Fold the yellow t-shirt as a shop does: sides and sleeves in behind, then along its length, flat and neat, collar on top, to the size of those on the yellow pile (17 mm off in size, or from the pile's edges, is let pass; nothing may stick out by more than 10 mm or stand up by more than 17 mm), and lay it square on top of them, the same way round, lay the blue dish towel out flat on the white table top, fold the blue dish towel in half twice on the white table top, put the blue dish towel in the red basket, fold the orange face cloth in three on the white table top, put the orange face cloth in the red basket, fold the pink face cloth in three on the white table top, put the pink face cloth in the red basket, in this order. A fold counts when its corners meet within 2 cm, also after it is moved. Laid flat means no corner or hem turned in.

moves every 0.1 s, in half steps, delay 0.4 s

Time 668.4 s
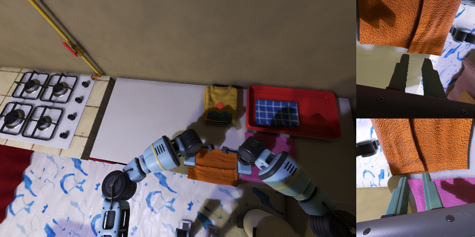C569 R551708262497597474515526595022e602653217 L495708270496597474486474404022e432656244

R499494487524500495540 L497494488525500498540
R498494484530500496531 L498492484530500496533
R498492484533500495500 L498492484533500495500
R498492484533500495500 L498492484533500495500
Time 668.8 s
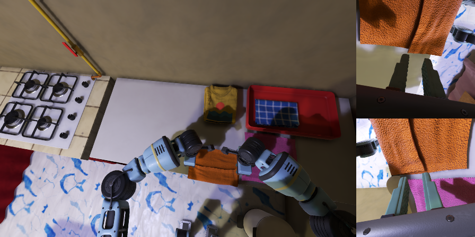C569 R551708262497597476515524596025e603653216 L496708270497597476486476404023e431656244

R497494481532500497500 L499494482533500495500
R497496481532500497500 L497496481533500495500
R497496481533500495500 L497498481531502494500e475494493
R497498481533500495500 L496500480531502494500
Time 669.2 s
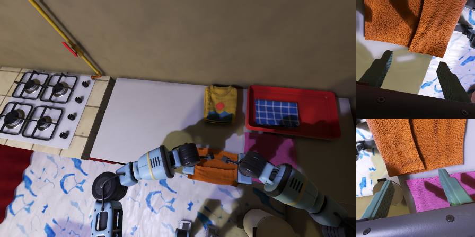C569 R551707259500600497515503599070e611652212 L495707267499600498486498401070e423655243

R496502479533500495500 L496502479533500495500
R497506477533500495500e514506489 L497506477533500495500
R497508477533500495500e510506492 L497508477533500495500
R495510476532500497500e506516492 L497510477533500495500
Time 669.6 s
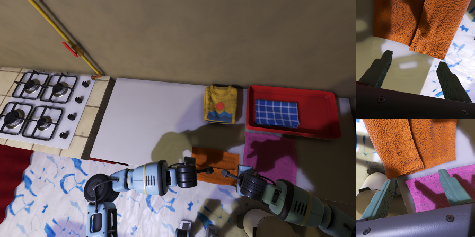C569 R551706255504597522515478596070e617652208 L495706263503597522486523404070e417654241

R495512476532500497500 L497512477533500495500
R497514477533500495500 L497516477532500497500
R497516477533500495500 L497518477533500495500
R495518478533500495500 L497518477533500495500
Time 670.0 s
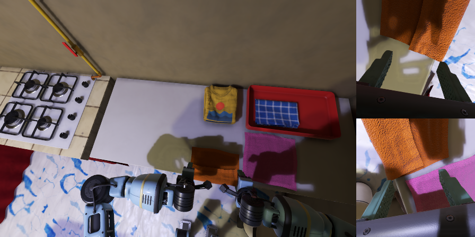C569 R550707250508589546514454588070e620653205 L494707258507589546487546412070e413656240

R496522480535500496500 L496522479533500495500e520532496
R497526481535500496500 L497526481535500496500e521534496
R498532484533500495500 L498532484535500496500e522540495
R497534488533500495500 L499536487533500495500
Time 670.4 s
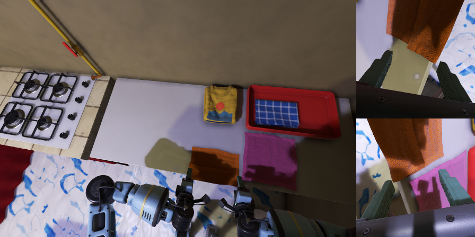C569 R549710245511575566512434574070e619659204 L493710253510574566489567426070e414662239

R498536495533500495500 L500536496533500495500
R498536499533500495500 L502536501533502495500e515548482
R500530504528500497500e487542485 L502530505526502496500e506544481
R501520507519500497500e495534482 L499520506519500497500e501532483
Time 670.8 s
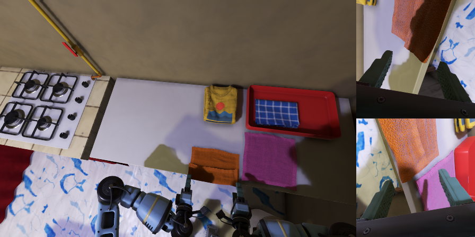C569 R549716241513556582509417555070e616669203 L492716249512555582492583445070e419670238

R502510505e499518488 L500510504e500516491
R499504502503500499500
L499500502500500500500
hold
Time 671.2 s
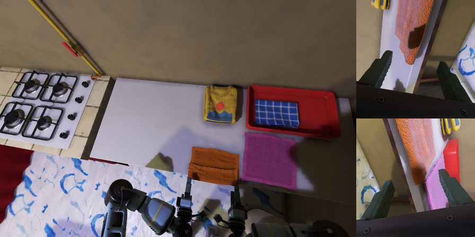C569 R548723240515535593506406534070e612679201 L493723249514535593495594465070e422680234

R501500503500500500470 L501498503500500500470
R501498507 L501498507
R502496514e509502491 L502496514e489504495
R503494523e514504484 L504496521e483508490
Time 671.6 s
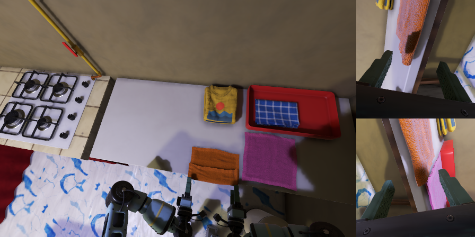C569 R549725241515531594505405530070e612682200 L493725249514531594496595469070e422682233

R504494526e510500492 L504496526e485502493
R503496523 L503494523
R503496517 L503496517
L501498507
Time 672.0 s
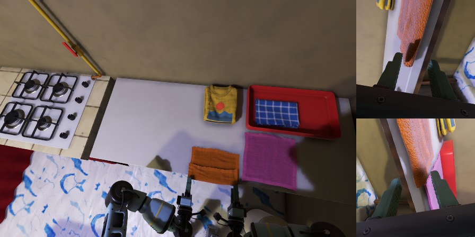C569 R549724243515531594505405530041e612682199 L493724251514531594496595469040e421682233

R501500503
R500500500 L500500500
hold
hold
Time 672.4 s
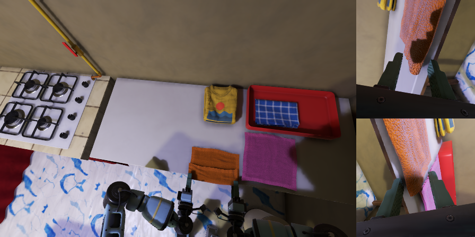C569 R549723247515531594505405530040e614681198 L494723256514531594496595469040e419681232

hold
R500500500500500500494 L500500500500500500494
hold
R500498500500500500494 L500498500500500500494
hold
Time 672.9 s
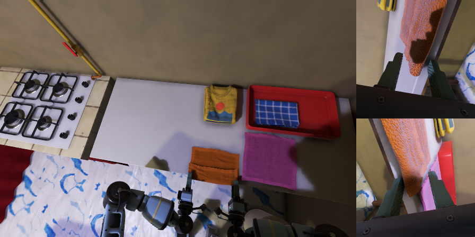C569 R550723248515531594505405531040e614681198 L494723256514531594496595469040e419681232

R499498502500500500494 L500500500500500500494
hold
R500496504502500501494 L500500500500500500494
hold
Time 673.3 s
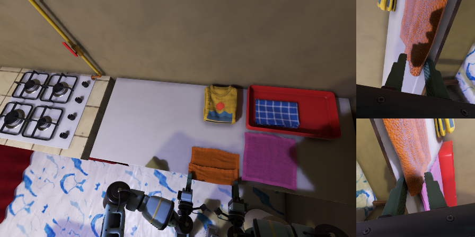C569 R550723247515531594505405531028e614681198 L494723256514531594496595469029e419681232

R500498504500500500494 L499500502500500500494
hold
R500500504503500499496 L500500500500500500497
hold
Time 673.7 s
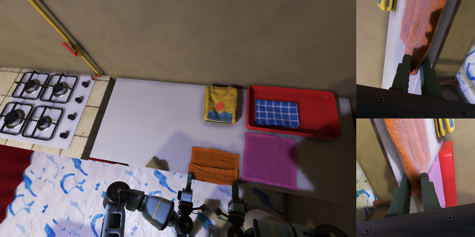C569 R550723247515531594505405531017e614681198 L494723256514531594496595469017e419681232

R500500504500500500497 L500500500500500500497
hold
hold
hold
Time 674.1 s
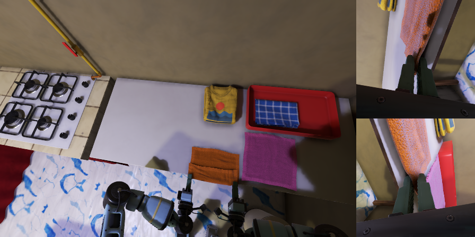C569 R550723247515531594505405531008e614681198 L494723256514531594496595469006e419681232

R500498504502498501497
L499500502500500500504
R500496504
R500496504503500499504 L500498500
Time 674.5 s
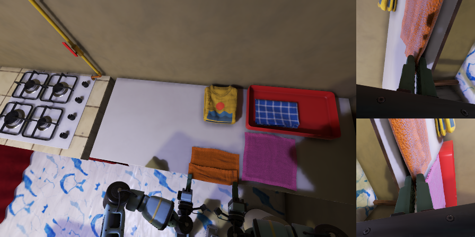C569 R549723247515532594505405532005e614681198 L494723256514531594496595470005e419681232

hold
hold
hold
hold
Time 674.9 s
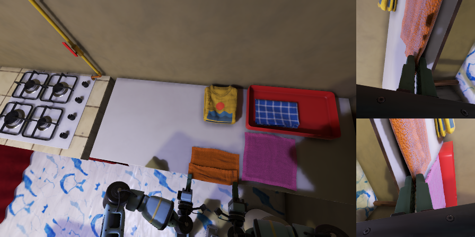C569 R549723247514532594505405531005e614681198 L494723256514531594496595470005e419681232

hold
R501498503500500500500
hold
hold
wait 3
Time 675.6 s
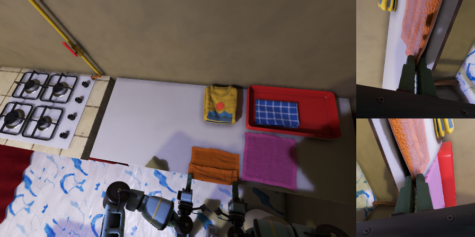C569 R550722248514531594505405531005e614681198 L494723256514531594496595470005e419681232

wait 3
R500498500493500501500 L499496502493500501500
R500492500486500502500 L499492502484500502500
R500486500477500503500 L500488500477500503500
R500486500472500503500 L501486498472500505500
R502486501470500504500e511466509 L498484499469500506500e490470513
R500484500468500503500 L500484500469500506500e491468511
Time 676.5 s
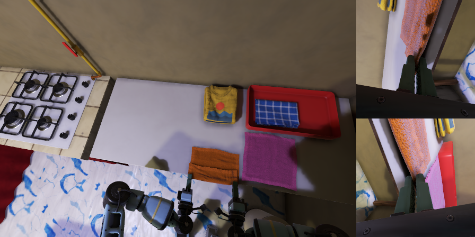C569 R550723247514532594505405532005e614680198 L494723256514531594496595469005e418681232

R500484500468500503500 L500484500469500506500e491470509
R500484500470500504500 L500484500469498506500e491472509
R501486498469500506500 L500484500468498503500e491474509
R501484498469500506500 L500484500468500503500e492472507
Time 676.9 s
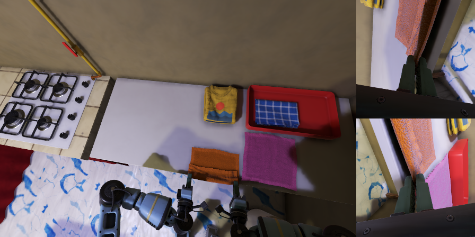C569 R550720247513550585508414550005e617675199 L494719256513551585493586450005e415676234

R500484500468500503500 L498486499469500506500
R502484501468500503500 L498484499469500506500
R502488501468500503500 L500486500467500505500
R501488498470500504500 L500486500468500503500
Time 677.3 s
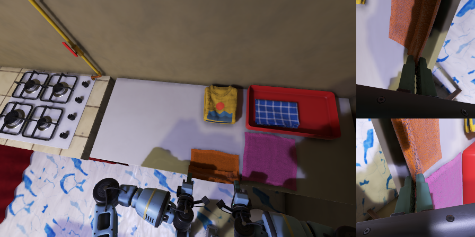C569 R550716247511569571511428568005e619668201 L494716256510569572491572432005e414670236

R501486498470500504500 L498486499470500504500
R501488498467500505500 L498488499469500506500
R500488500467500505500 L500488500469500506500
R502488501468500503500 L500488500469498506500
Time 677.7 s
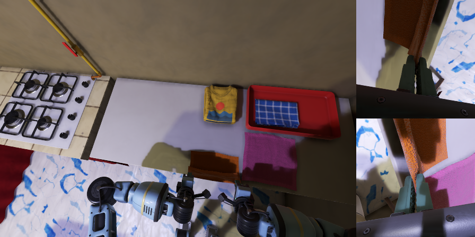C569 R550713247509582556512443582005e620662203 L494713256508582556488557419005e413665238

R500488500470500504500 L500488500469498506500
R500488500470500504500 L500488500470500504500
R500490500477500503500 L500488500475500502500
R500494500484500502500 L500492500484500502500
